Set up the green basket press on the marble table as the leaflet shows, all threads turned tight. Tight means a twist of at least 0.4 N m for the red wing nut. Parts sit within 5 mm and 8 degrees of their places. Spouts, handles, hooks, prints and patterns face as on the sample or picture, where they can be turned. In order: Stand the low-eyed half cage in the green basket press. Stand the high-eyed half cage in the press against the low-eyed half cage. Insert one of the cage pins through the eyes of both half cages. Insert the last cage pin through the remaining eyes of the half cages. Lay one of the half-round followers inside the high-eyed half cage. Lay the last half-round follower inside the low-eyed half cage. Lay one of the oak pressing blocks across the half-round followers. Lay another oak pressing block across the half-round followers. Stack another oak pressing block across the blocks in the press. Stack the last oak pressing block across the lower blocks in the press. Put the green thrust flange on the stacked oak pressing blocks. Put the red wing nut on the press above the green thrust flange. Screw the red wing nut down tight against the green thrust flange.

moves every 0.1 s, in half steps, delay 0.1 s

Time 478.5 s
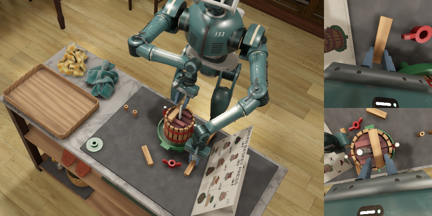C552 R533838512479594472419499558035e482798568 L553887465493599487413500549023e617808508

R499478498500496500517 L500482500
R497454497500490500500e498460507 L500460500
R497426497500484500500e497438513 L500434500500502500500
R492408494498478501500e496442516 L501416502
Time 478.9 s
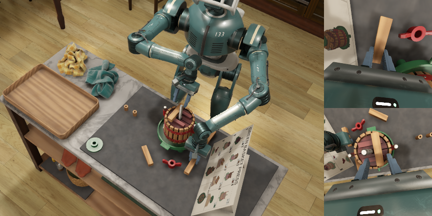C552 R532829512481594471415499553052e481790570 L553879465493599488413500550023e618804507

R476410479498472501500 L501404502500502500500
R454428465498468501500 L499400504500504500500
R431466450498468501500 L500400506502504499500
R418500441498468501500 L499400513502504499500
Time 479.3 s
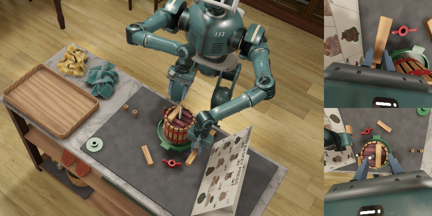C552 R525814506487593466406499535052e479784573 L553860466492599488415500552023e621796508

R414526438498472501500 L495406530500504500500
R416538439496474501500 L494416549499504498500e511448512
R423550444496474501500 L493438570499504498500
R429562450496472501500 L492464587502504499500
